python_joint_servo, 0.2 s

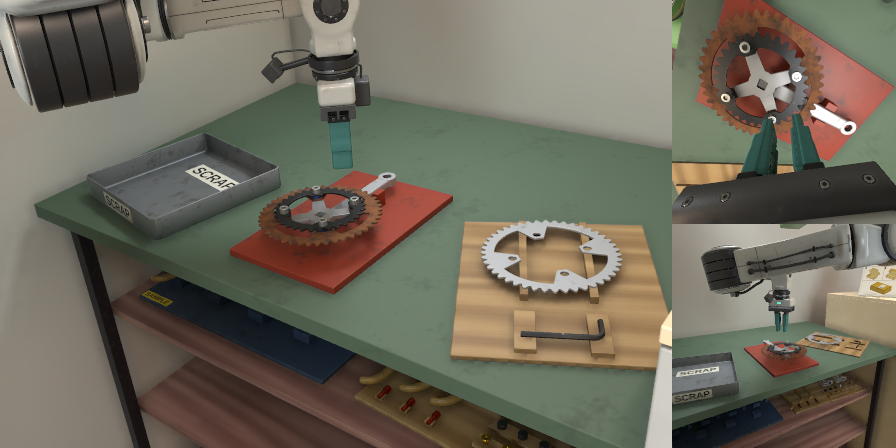R joints -77 79 91 109 -80 -92 4, 713 148 128, -1 -1 -100, 59 81 -1, 20. Torso joints 524. Base. Camera 131 -679 575, 49 72 -48, 80 -60 -9
arm.servo_j([-1.342, 1.382, 1.593, 1.898, -1.394, -1.612, 0.074])
arm.gripper.move(0.020)
torso.move(0.524)
base.move(0.000, 0.000, 0.000)

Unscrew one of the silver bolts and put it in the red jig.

arm.servo_j([-1.329, 1.359, 1.613, 1.907, -1.366, -1.601, 0.050])
